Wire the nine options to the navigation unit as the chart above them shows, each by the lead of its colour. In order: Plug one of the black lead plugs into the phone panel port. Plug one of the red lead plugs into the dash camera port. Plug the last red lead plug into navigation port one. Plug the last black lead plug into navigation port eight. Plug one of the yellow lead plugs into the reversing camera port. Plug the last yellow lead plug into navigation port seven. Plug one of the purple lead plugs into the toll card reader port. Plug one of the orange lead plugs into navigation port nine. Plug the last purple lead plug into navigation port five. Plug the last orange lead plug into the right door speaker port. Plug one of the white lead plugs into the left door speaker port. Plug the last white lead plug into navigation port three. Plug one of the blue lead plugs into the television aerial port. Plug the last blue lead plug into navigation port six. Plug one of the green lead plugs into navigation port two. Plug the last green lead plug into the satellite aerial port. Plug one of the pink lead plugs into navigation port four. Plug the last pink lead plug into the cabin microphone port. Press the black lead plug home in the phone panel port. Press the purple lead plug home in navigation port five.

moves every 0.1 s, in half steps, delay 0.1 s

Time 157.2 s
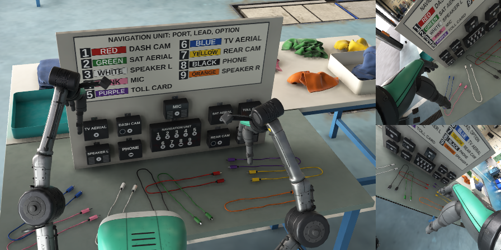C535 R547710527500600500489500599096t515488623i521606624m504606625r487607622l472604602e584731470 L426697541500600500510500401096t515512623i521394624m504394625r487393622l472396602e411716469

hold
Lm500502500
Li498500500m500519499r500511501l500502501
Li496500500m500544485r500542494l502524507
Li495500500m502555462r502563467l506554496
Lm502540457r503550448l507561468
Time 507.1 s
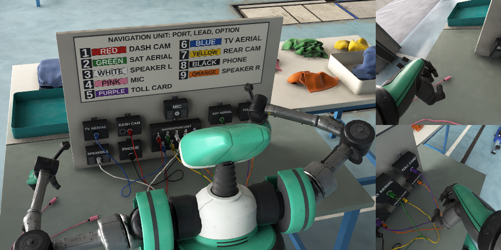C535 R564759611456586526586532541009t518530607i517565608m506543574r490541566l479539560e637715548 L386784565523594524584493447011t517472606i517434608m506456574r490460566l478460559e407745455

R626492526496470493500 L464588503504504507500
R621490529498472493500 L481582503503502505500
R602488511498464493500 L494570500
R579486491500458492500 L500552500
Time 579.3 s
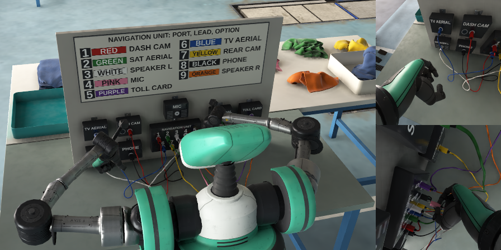C535 R507786626417554514555582514002t518534606i518557608m506545562r490544555l478542550e605729573 L446769571545588517574474438012t517472606i518434608m506456574r490460566l479461559e403733471

R490500531496504499500
R494500525
R496498516
hold
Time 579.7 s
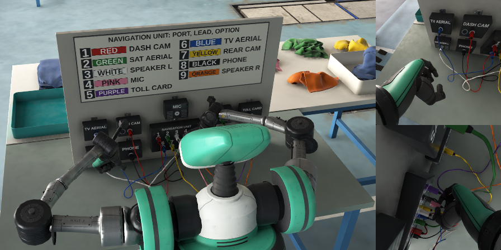C535 R505786632418555514556582511002t518534606i518557608m506545562r490544555l478542550e600730574 L446769571545588517574474438012t517472606i518434608m506456574r490460566l479461559e403733471

hold
hold
hold
hold
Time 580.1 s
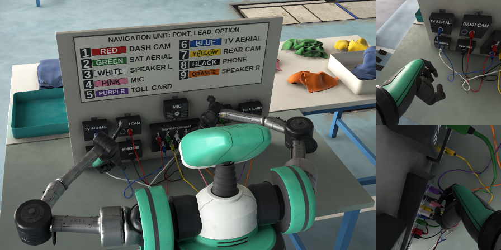C535 R505786632417555515556582512002t518534606i518557608m506545562r490544555l478542550e600730574 L446769571545588517574474438012t517472606i518434608m506456574r490460566l479461559e403733471

hold
hold
hold
hold
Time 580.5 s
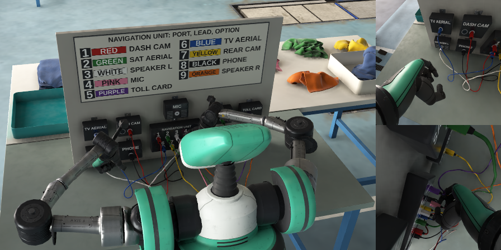C535 R505786632417555515556582512002t518534606i518557608m506545562r490544555l478542550e600730574 L446769571545588517574474438012t517472606i518434608m506456574r490460566l479461559e403733471

hold
hold
hold
hold
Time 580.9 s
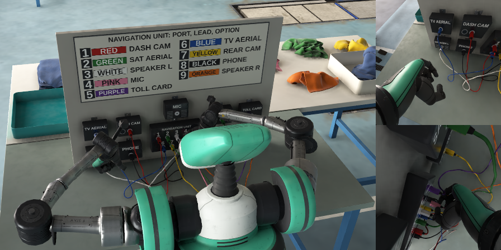C535 R505786632417555515556582512002t518534606i518557608m506545562r490544555l478542550e600730574 L446769571545588517574474438012t517472606i518434608m506456574r490460566l479461559e403733471

hold
hold
hold
hold
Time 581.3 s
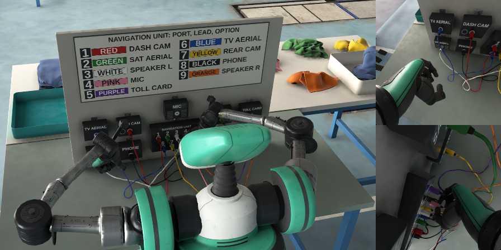C535 R505786632417555515556582512002t518534606i518557608m506545562r490544555l478542550e600730574 L446769571545588517574474438012t517472606i518434608m506456574r490460566l479461559e403733471

Ri502491495r500499500l500500501
hold
hold
hold
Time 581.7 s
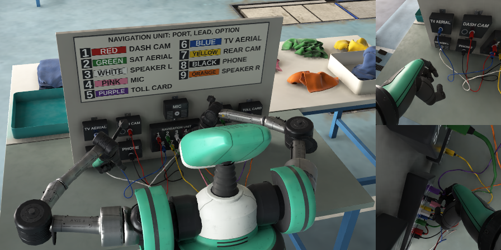C535 R505786632417555515556582512002t518534606i519557608m506545562r490543556l478542551e600730574 L446769571545588517574474438012t517472606i518434608m506456574r490460566l479461559e403733471

hold
R502498500498500500500
hold
R500498502498500500500
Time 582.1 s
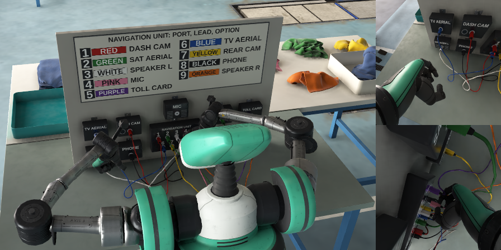C535 R506786632418555514556582511002t518534606i519557608m506545562r490543556l478542551e600730574 L446769571545588517574474438012t517472606i518434608m506456574r490460566l479461559e403733471

hold
R500498500498500500500
R501498502
R501498504
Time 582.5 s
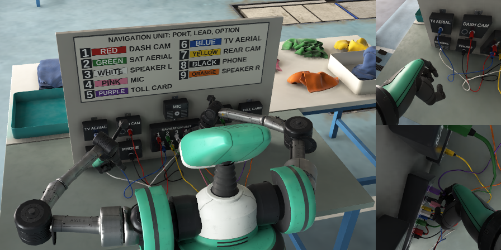C535 R505786632418555513557582510002t518534606i519557608m506545562r490543556l478542551e599730575 L446769571545588517574474438012t517472606i518434608m506456574r490460566l479461559e403733471

R498500508
R498500508
R499500506
hold
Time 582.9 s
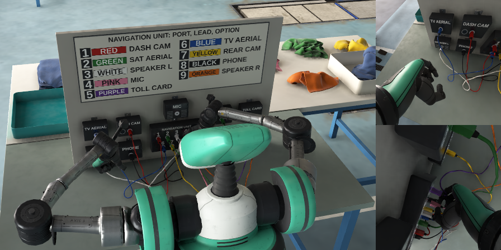C535 R505786634418555513557582510002t518534606i519557608m506545562r490543556l478542551e598730575 L446769571545588517574474438012t517472606i518434608m506456574r490460566l479461559e403733471

Rt503512494i502489495
Rt503514492i502487493
Rt503516491i502486491
Rt501518490i501483489
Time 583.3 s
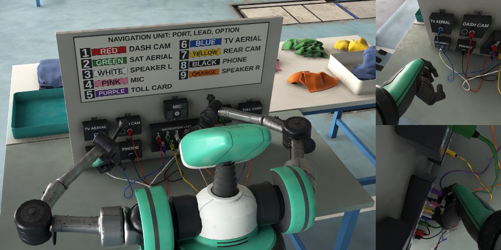C535 R505786634418555513557582510002t518535606i520557608m506545562r490543556l478542551e598731575 L446768571545588517574474438012t517472606i518434608m506456574r490460566l479461559e403733471

Rt502520488i503481488
Rt502518489i503483489
Rt503519488i504482488
R500498500t503518489i504482489
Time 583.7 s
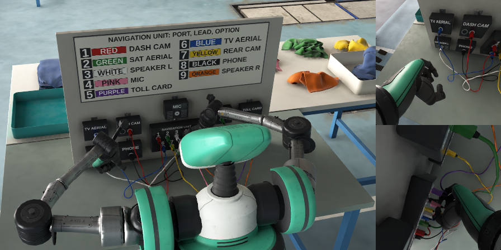C535 R505786634418555514557582510001t517535606i519557607m506545562r490543556l478542551e598731575 L446769571545588517574474438012t517472606i518434608m506456574r490460566l479461559e403733471

R500498502t503518490
R499498506t502514493i503487493m500500499r500501499l500501499
R496498509t502510495i502489495
R496498509t502513493i502487493
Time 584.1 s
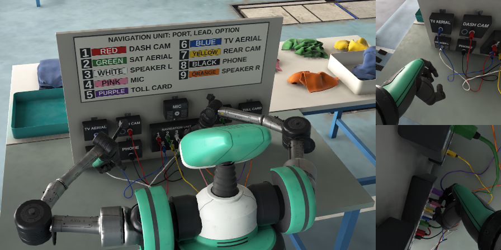C535 R505786634418555514557582510001t517535606i518557608m506545562r490544555l478542550e597731575 L446768571545588517574474438012t517472606i518434608m506456574r490460566l479461559e403733471

R495498511500498500500t503515492i503485492m500500501l501499501
R493498511t502517491i502484490r500499501
R493494511t503518490i500482488
R496496509t504520488i503480486
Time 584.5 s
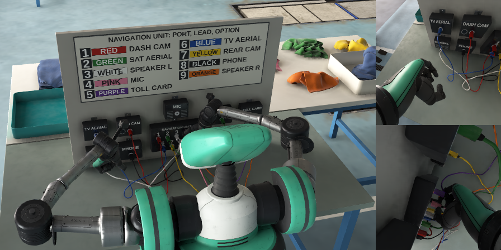C535 R505786636418555513557582510001t516536606i519557608m506545562r490543555l478542551e596731575 L446768571545588517574474438012t517472606i518434608m506456574r490460566l479461559e403733471

R496494509
R495494511
R495494511
R495494511
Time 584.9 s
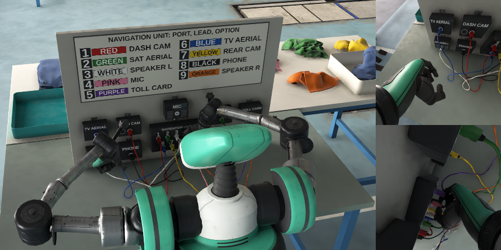C535 R505786636418556513557582509000t515536605i519557608m506545563r490543556l478541551e595731575 L446768571545588518574474438012t517472606i518434608m506456574r490460566l479461559e403733471

R495492513
hold
R494494515
R494494517
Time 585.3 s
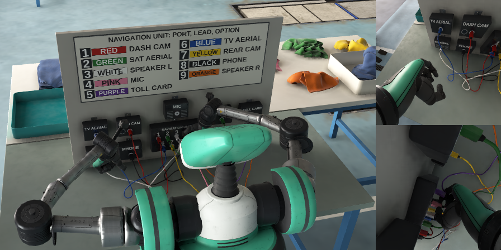C535 R505785636418556513557582509000t515536605i518558608m506545563r490543556l478541551e595731575 L446768571545588518574474438012t517472606i518434608m506456574r490460566l479461559e403733471

hold
R494494517
hold
R494492517
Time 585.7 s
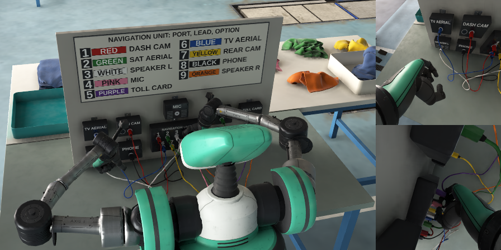C535 R504785636418556513557582509000t514537605i518558608m506546563r490543556l478541551e595731575 L446768571545588518574474438012t517472606i518434608m506456574r490460566l479461559e403733471

hold
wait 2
R494494517
R493494519
R493494521
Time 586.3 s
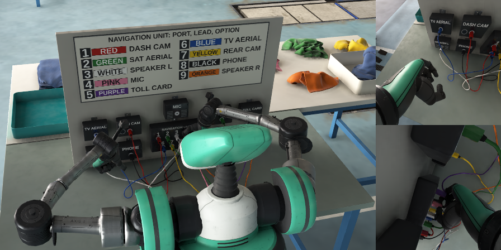C535 R504785637418556513557582509000t514537605i518558608m506546563r490543556l478541551e594731575 L446768571545588518574474438012t517472606i518434608m506456574r490460566l479461559e403733471

hold
R492494515
R494494515
hold
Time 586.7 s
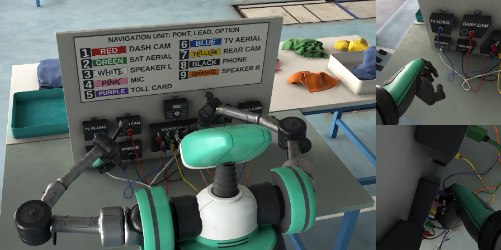C535 R504786637418556513557582509000t514537605i518558608m507546563r490543556l478541551e594731576 L446768571545588518574474438012t517472606i518434608m506456574r490460566l479461559e403733471

hold
hold
hold
R496496509
R499496504
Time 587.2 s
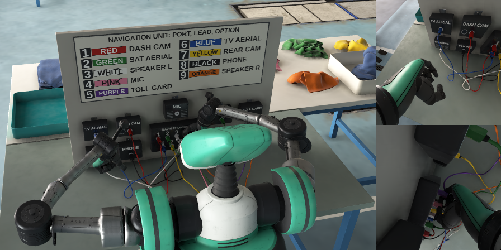C535 R504786637418556513557582509000t514537605i518558608m507546563r490543556l478541551e594731576 L446768571545588518574474438012t517472606i518434608m506456574r490460566l479461559e403733471

R500498498
R501498496t505518489i504480487
R501498496t504513493i503486491m500499502r500499502l500499501
R501498496t502502500i500498497m500498507r500499504l501499503
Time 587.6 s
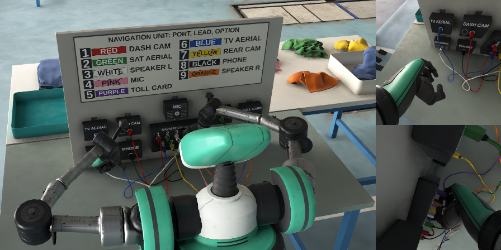C535 R504786637418555514557582510000t516536605i519557608m506546563r490543556l478541551e595731575 L446769571545588517574474438012t517472606i518434608m506456574r490460566l479461559e403733471

Rt501494502i499506500m500500508r500497507l501498507
Rt501493502i499507500m500498506r500498508l501499505
Rt501493502i499507500m500499506r500499505
Rt501497500i500503500m499499506r500500502l500500502
